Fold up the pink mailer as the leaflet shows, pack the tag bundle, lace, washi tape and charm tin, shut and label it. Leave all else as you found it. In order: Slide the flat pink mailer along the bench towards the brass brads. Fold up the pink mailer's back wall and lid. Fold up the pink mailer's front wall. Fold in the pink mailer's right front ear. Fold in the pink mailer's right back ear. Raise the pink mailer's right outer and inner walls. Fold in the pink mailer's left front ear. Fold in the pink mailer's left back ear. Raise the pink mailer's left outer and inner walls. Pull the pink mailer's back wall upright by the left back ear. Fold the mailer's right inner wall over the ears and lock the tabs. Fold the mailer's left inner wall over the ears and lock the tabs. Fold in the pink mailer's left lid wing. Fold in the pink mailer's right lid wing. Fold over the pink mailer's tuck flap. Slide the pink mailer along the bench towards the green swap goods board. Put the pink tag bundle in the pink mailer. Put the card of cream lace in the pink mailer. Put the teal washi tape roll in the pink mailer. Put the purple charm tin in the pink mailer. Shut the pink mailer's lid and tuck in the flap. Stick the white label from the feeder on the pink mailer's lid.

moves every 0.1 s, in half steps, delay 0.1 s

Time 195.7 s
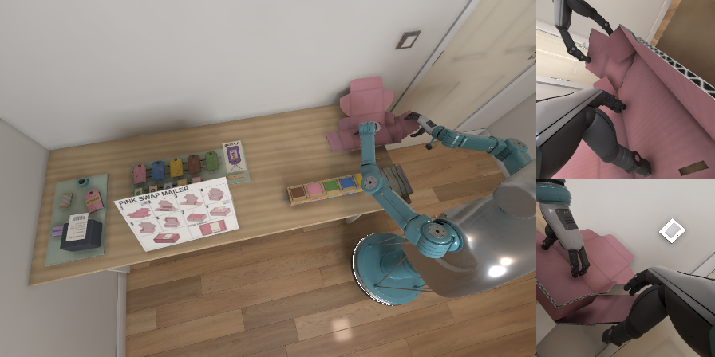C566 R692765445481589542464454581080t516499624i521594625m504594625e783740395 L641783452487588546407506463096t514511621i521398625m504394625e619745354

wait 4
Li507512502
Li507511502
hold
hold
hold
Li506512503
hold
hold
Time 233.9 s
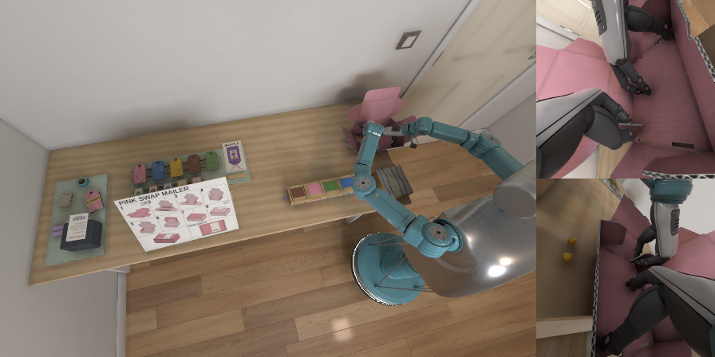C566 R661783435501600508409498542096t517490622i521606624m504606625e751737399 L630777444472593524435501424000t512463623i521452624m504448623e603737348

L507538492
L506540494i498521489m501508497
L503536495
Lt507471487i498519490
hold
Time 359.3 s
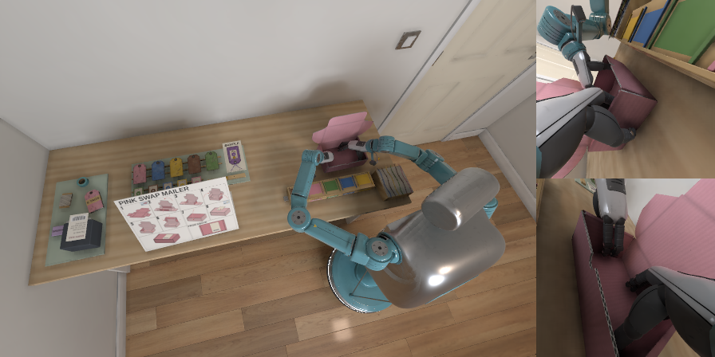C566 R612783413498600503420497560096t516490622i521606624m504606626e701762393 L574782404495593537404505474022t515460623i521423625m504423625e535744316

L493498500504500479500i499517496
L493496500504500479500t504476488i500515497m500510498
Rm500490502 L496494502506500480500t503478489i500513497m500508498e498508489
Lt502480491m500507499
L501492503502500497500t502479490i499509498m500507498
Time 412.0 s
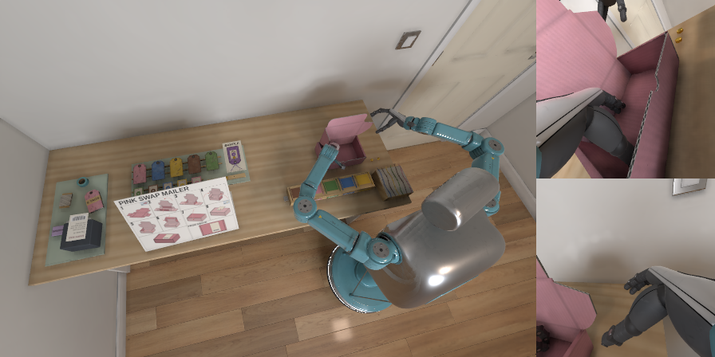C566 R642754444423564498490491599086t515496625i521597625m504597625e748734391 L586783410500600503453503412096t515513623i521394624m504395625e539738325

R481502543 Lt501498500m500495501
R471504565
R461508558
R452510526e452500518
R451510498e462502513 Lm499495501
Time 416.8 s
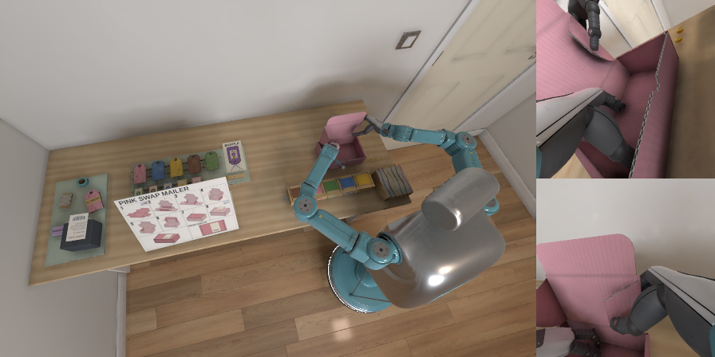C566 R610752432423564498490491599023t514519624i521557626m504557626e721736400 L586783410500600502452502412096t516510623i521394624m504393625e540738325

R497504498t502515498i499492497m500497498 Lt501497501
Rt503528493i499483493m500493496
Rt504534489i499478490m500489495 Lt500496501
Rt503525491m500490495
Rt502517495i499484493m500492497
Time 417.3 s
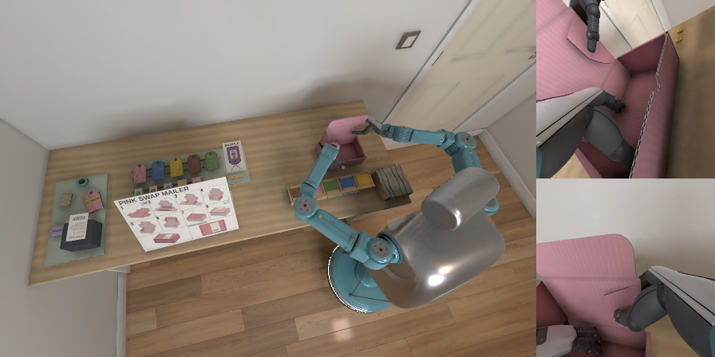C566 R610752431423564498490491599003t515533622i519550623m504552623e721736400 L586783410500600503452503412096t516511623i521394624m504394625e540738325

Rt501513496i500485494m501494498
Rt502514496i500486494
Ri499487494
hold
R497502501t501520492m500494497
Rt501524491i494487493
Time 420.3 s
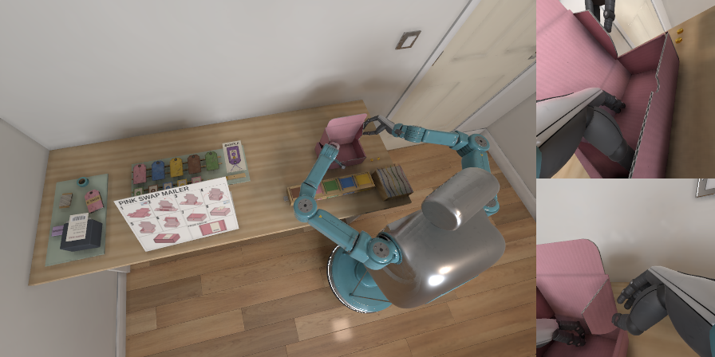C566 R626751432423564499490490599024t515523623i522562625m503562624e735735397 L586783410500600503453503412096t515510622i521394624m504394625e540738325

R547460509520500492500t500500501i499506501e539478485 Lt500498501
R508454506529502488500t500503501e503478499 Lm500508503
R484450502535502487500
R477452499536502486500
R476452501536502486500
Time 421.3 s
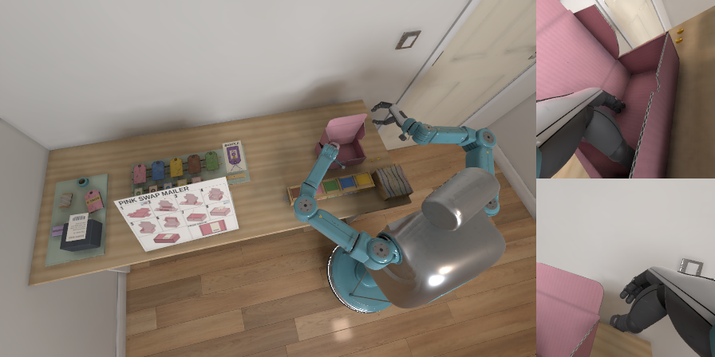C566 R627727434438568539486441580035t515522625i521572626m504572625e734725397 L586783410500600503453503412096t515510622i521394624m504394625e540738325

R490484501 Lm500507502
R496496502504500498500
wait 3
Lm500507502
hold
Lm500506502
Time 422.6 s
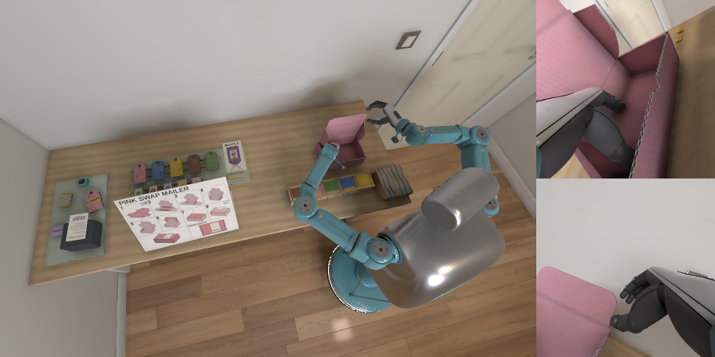C566 R619726433440568543484438577035t515522625i521572626m504572625e725722399 L586783410500600503453502412096t515509623i521394624m504394625e540738325

R452508492
R469504496
hold
hold
hold
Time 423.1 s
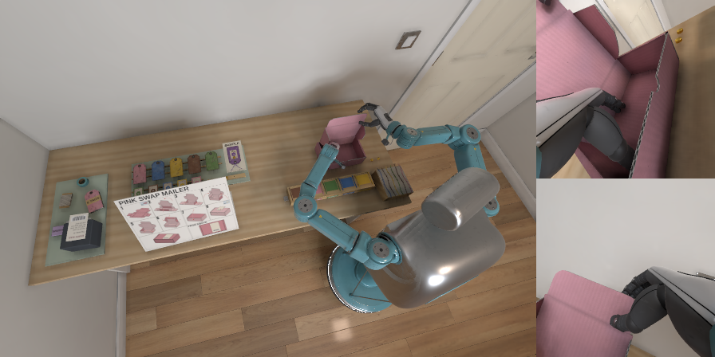C566 R611727431440568543484438577035t515522625i521572626m504572625e715722400 L586783410500600503452503412096t516509622i521394624m504393625e540738325

R498502503
Rt500503500i500497500m500499500
Rt500506500i500494500m500495500
Rt500506500i500494500
Rt500506500i500494500m500495500
Rt500505500i500494500m500495500
Rt500505500i500494500m500495500
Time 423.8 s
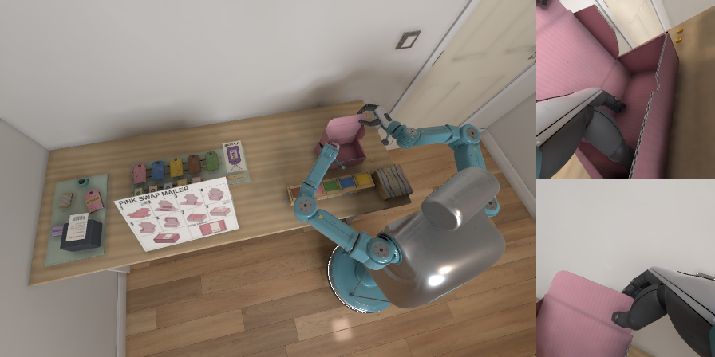C566 R611726431440568543484438577022t515529625i521565626m504566625e715722400 L586783410500600503452503412096t516509622i521394624m504393625e540738325

Rt500505500i500493500m500495500
Rt500505500i500493500m500495500
Rt500505499i500493499m500495500
Rt500501499i500498499m500495500
Rm500495500
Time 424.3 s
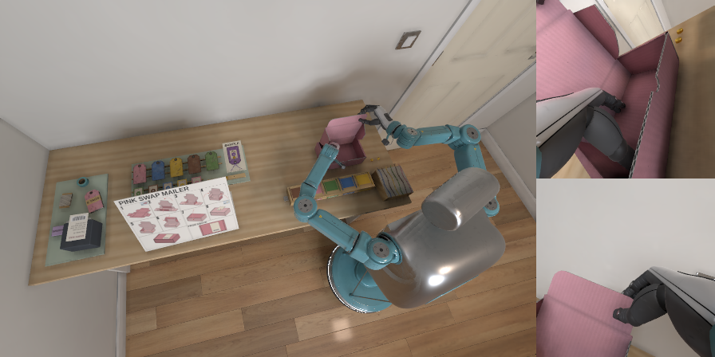C566 R611726431440568543484438577009t516534625i521557626m504559625e715722400 L586783410500600503452503412096t516509622i521394624m504393625e540738325

Rm500495500
Rm500495500
Rt500502500i500498500m500500499
Rt500511497i500493497m500498498
Rt501520493i499487495m500496497
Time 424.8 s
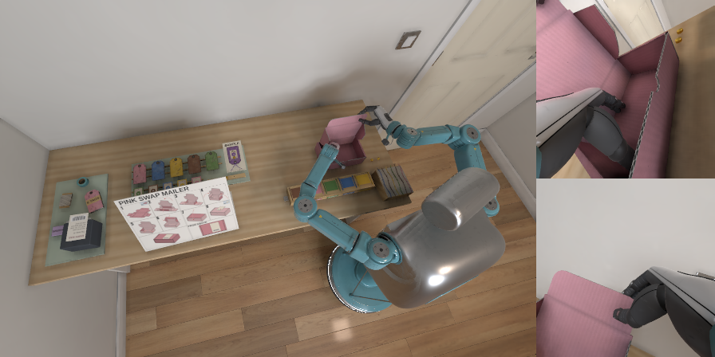C566 R611726431440568543484438577006t516534624i521556626m504553625e715722400 L586783410500600503452503412096t516509622i521394624m504393625e540738325

Rt502523491i499486494m500494497
R499502502502500501500
R499502502506500502500i500487495
R499502502509500501500
R500502500511500502500t502520492i499486495m501496499
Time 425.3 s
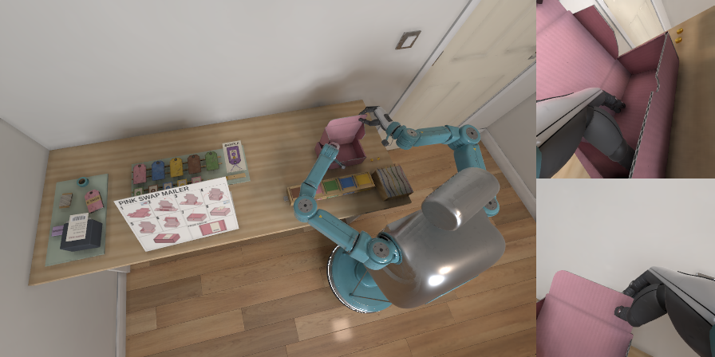C566 R611727431440566544485436575000t516537623i521554624m504550623e715723400 L586783410500600503452503412096t516509622i521394624m504393625e540738325

R500502500512500503500
R500504500515500503500
R499504497518500502500
R501506496518500502500
R500506493519504501500
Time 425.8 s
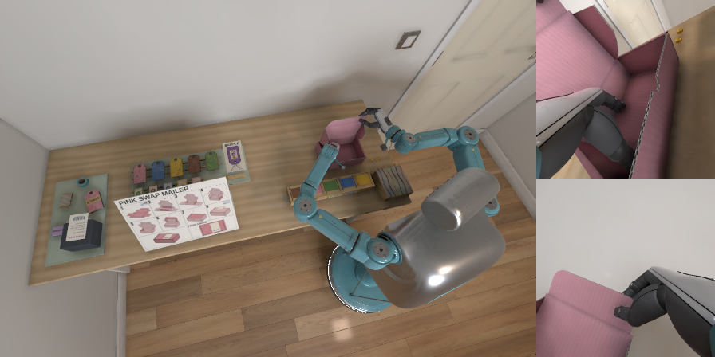C566 R611727430438559552486427567000t516537624i520553625m505549623e716725400 L586783410500600503452503412096t516509622i521394624m504393625e540738325

R498508492521510497500e483504501
R498510492523514494500e477502502
R497514493523516494500e470504502
R496518495523516494500 Lm501507502
R495520497523516494500
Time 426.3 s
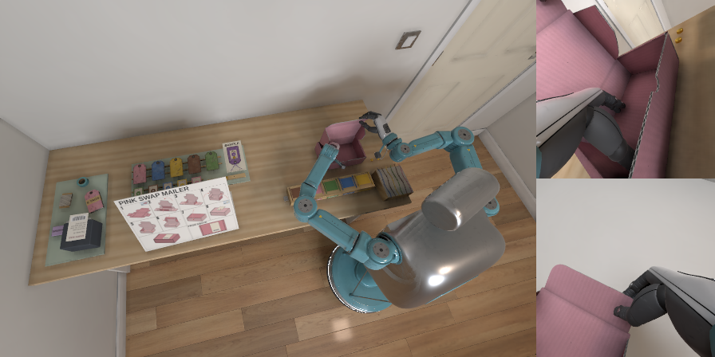C566 R612728427446550568489416553000t517537624i520553625m505550624e712727401 L586783410500600503452503412096t516509622i521394624m504393625e540738325

R494524498523518494500
R493526500521518494500t499519492m500495496
R493530500521518494500
R493532503521518494500t499516494i500487494m500492496
R493534503521516497500
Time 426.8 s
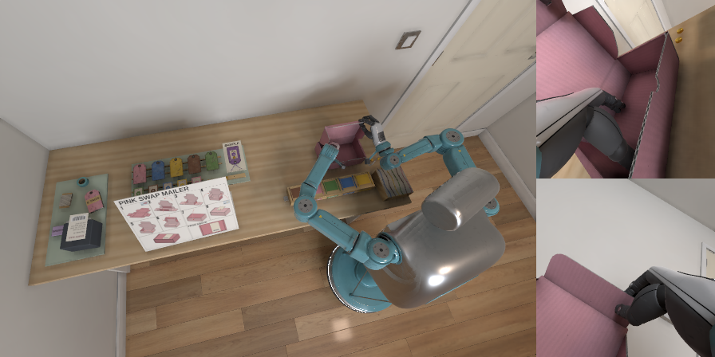C566 R611731426459536584493407537000t517541622i520554625m504553624e703730400 L586783410500600503453503412096t516509622i521394624m504393625e540738325

R493538503518514498500t499514495m501490495
R495540504514510497500e477516494
R495538504e486512496
R496536507e494512498 Lm500508502
R494536508
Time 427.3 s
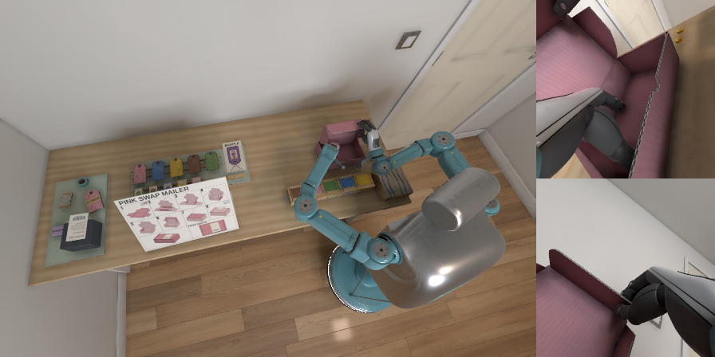C566 R612736426467525591496403524000t517540623i522553624m505553625e697734399 L586783410500600503453503412096t516509622i521394624m504393625e540738325

R495534511
R495536511t499517493i498489495m499488493
R495536511
R496534509t502518492i498487494m500490496
hold
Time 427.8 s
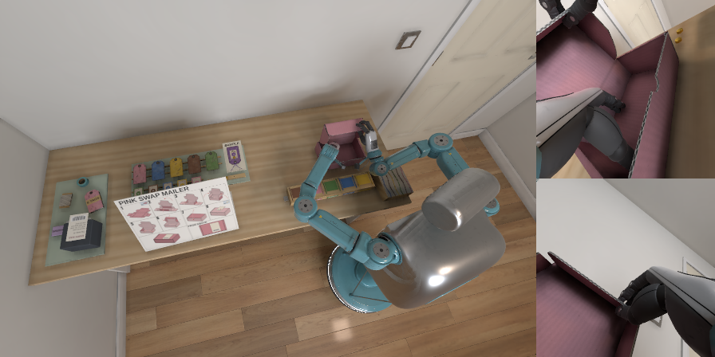C566 R611739427467522592496403522001t515540623i522554625m502558626e696736399 L586783410500600503453502412096t515509622i521394624m504393625e540738325

hold
hold
hold
hold
hold
Lm501509502
hold
hold
hold
hold
hold
Lt501499500
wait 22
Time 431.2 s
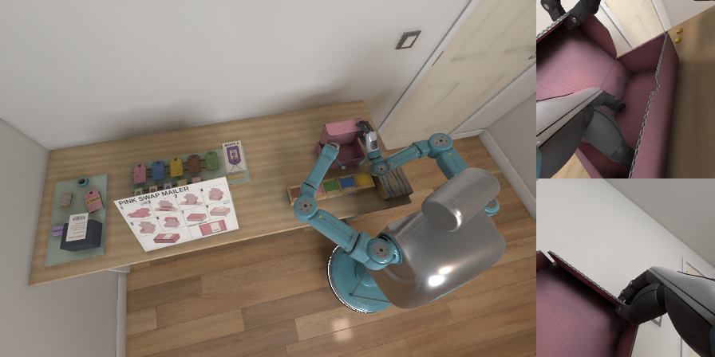C566 R611739427467522592496403522001t516541623i522556625m505559627e696737399 L586783410500600503453503412096t516509622i521394624m504394626e540738325

hold
hold
hold
hold
hold
hold
Lm501509503
hold
Lt501498500
hold
Lm501509502
hold
hold
hold
hold
Lm501509501
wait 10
Lm500509503
hold
hold
hold
hold
hold
hold
Lm501509502
R496524507t501512495i498489496m500491496
R497516505t500503499i499497499m500497499 L497530498
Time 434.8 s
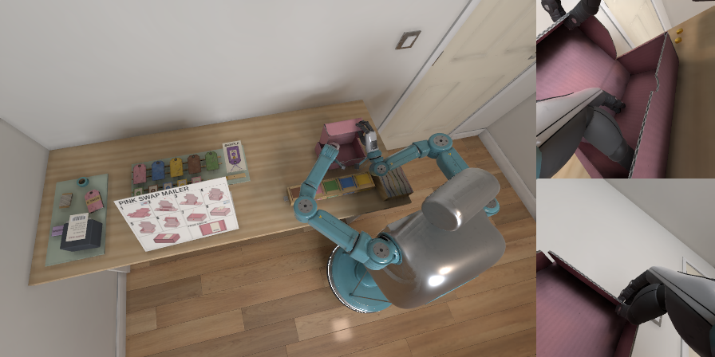C566 R611739427467522592496403522001t516541623i522556625m505559627e696737399 L586783410500600503453503412096t516509622i521394624m504394626e540738325

R497506501t500499500i500501500m500501500 L496530499
R503490492t500498500m500501500
R512474479t500498500i501501500m500502500e508478503
R522468464t500497500i500501500m500502500e511476502 Lm499507502
R532470452t500493500i500506499m500506499e517492504 L498528496
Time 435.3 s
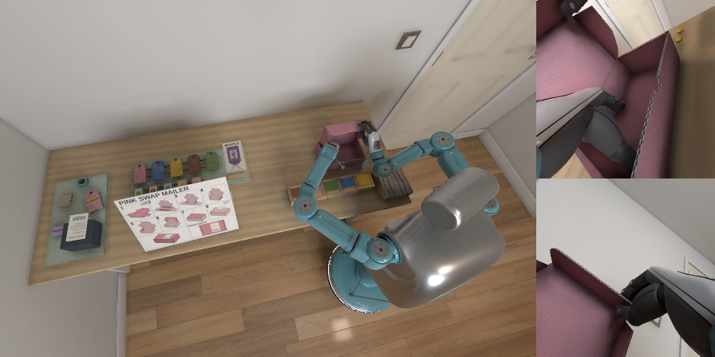C566 R613735423467525591495403525006t516539623i523559626m505561627e697735399 L586783410501600503452503412096t517509622i521394624m505395625e540738325

R543476450493498496500t500486501i499511499m500510498e531516504 L498524496
R547484459487494491500t499481502i499516500m499514499e543526504 L498522496
R537492481480490487500t499479501i499518500m499515499 L498518496m499506502
R523500498473488482500t499484501i499513500m499512500 L495514497
R514502507472488481500 L486514493t499501501m499506501
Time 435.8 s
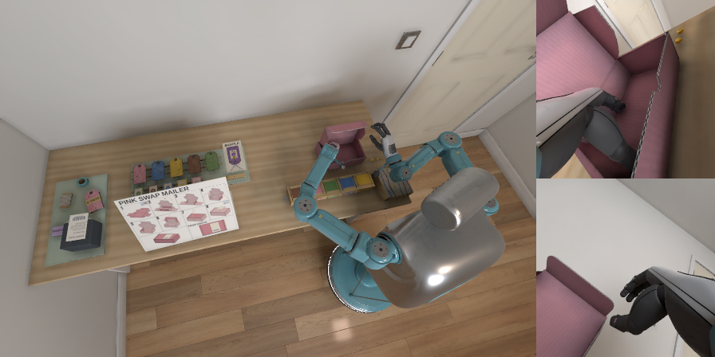C566 R623731413464538585486407535045t515518624i521577625m504578626e706736400 L586783410500600503452503412096t517508622i521394624m505395626e540738325

R515504510471488483500t500496500 L471514486t498504501
R518508512471488483500 L453516476
R524510514472488481500 L440514472
R532512517472486481500e568478492 L430514468m499506501e476496460
R540516519472486481500e575478488 L425514465t499502499m498505501e476494457
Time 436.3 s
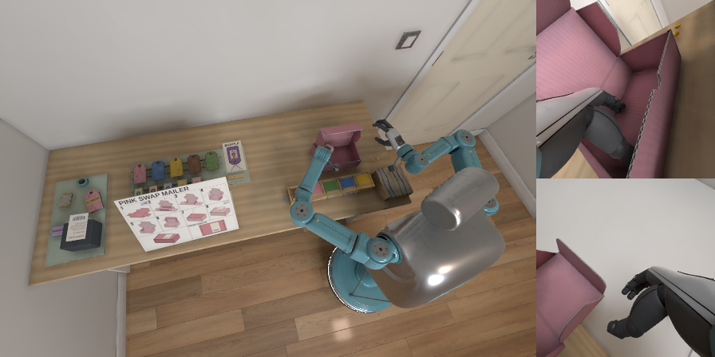C566 R629733415465564568466423555055t515512624i521582625m504582626e718732400 L577783406500600502452502412096t516510623i521394624m505395625e536739320

R550520522471488483500e579486483 L422514462t499503499
R555526525469488482500e582490478 L423514463
R560528528470488480500e585492473 L427514466t499503499m499505502
R567528530472488481500e583490466 L433514467
R570532528471486483500 L442514471m499504502
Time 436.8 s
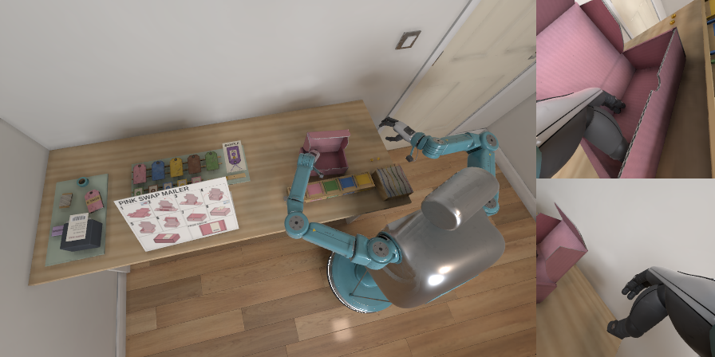C566 R643740420471585545448447567055t515512624i521582625m504582626e739728395 L559783398500600502452502412096t515510623i521394624m504395625e530738308

R569530529471488483500 L451514477t500504498
R560528526477490484500 L460516481m499503501
R543520519482492488500 L469516484t501504498
R522512510
Lt501503499m499502501
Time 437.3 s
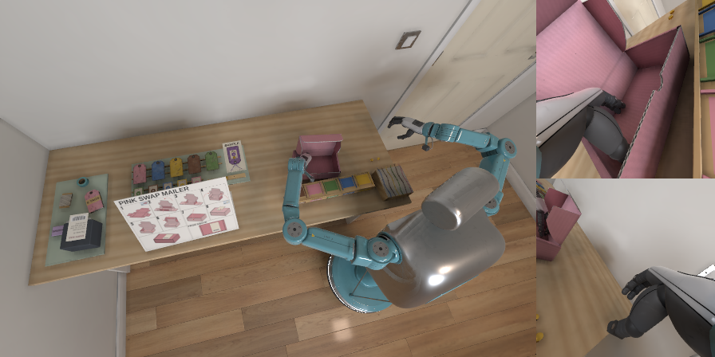C566 R659746425479595524436468570055t515512624i521582625m504582626e755727387 L549783394500600502452502412096t515509623i521394624m504396626e528738302

R499504502498500499500 Lt501502500m499501501
Lt501501500
Lm499501501
Lt501500500
Lm499501501
Lt501499500
R498500499
hold
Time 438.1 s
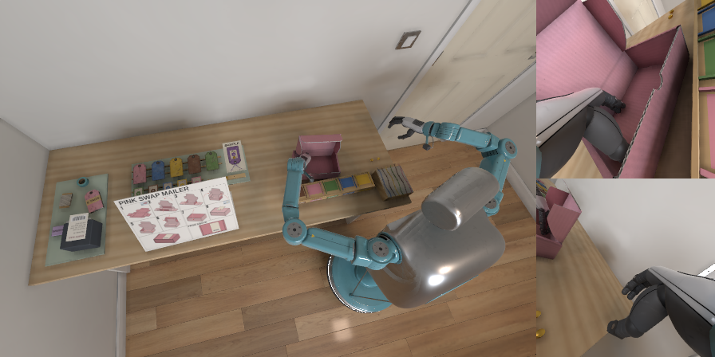C566 R659746425479595523436469570055t515512624i521582625m504582626e755727387 L549783393500600502452502412096t516508623i521394624m504394626e528738302

R497500501 Lt500501500m499501500
L497514498t500501500
hold
L497514498
Lm498502501
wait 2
L499508504
L502504508494498501500m498502502
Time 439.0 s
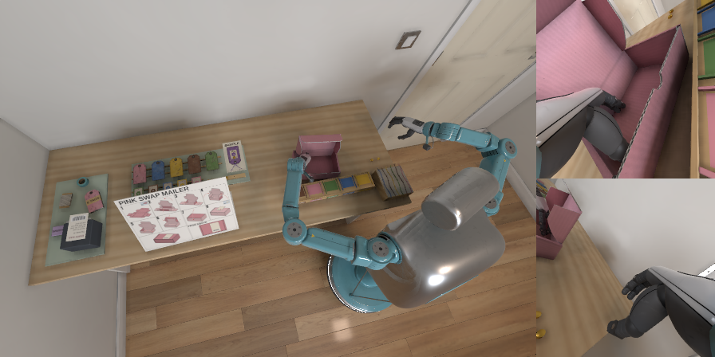C566 R659746425479595523436469570055t515512624i521582625m504582626e755727387 L549783393500600501452501412096t516507624i521394624m504393625e528738302

L498504511494494501500t499503500
L490506508496488502500t499504500
L482506505496482502500t499504500
L478506504497480501500m499500500
L475506505497478501500
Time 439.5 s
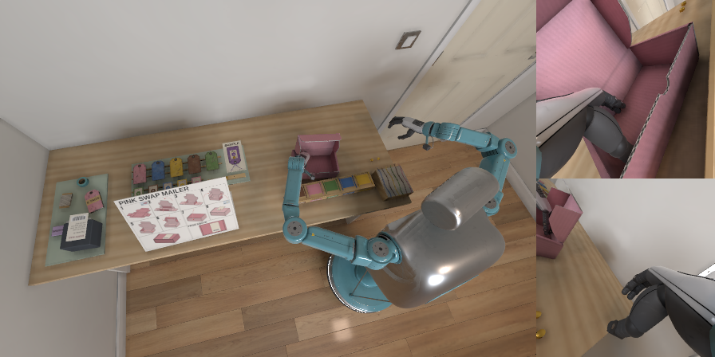C566 R659746425479595523436469570055t515512624i521582625m504582626e755727387 L547782395500600501460500408096t515510624i521394624m504394626e528737303

L476506503497480501500t501502499
L482506502497484501500t501503499
L486506503497488501500
L492506502497492501500t501504499
hold
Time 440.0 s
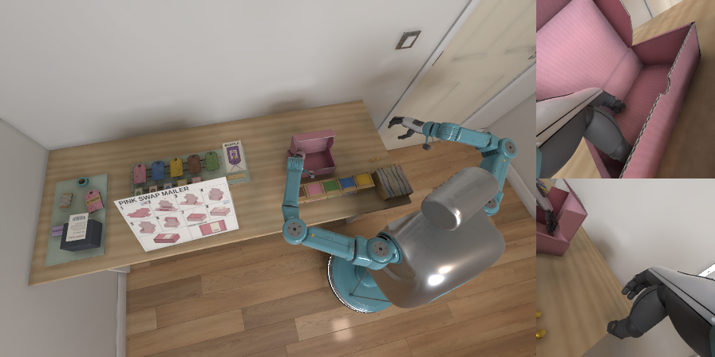C566 R659746425479595523436469570055t515512624i521582625m504582626e755727387 L543782396500600501472501404096t515510623i521394624m504394626e528737302

Lm498500499
L497506498t501504498m498499499
Lt501505498
L498506499496498499500
Lt502506498 B500501500
Lt501506498 B500503500
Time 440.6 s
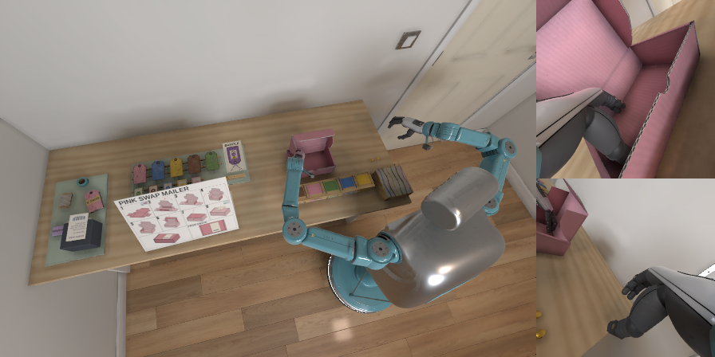C566 R659746425479595523436469570055t515512624i521582625m504582626e755727387 L543782396500600501473500404096t515510623i521394624m504395625e528737302

Lm499498500 B500505500
Lt502506497 B501506500
B501507500
Lt503507497 B501508500
Lt500507497m498497500 B500509500
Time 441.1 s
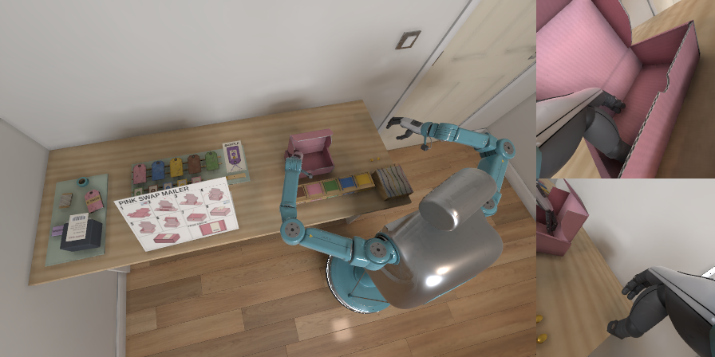C566 R657746424479595523436469570055t515512624i521582625m504582626e752727386 L540782396500600501473501404096t516510623i521394624m504395625e525737302

Lt500507497 B500510500
Lt502508497 B501510500
Lt502508497 B501510500
Lt501508497 B501510500
R500500500 Lt500508497m498496500 B501510500
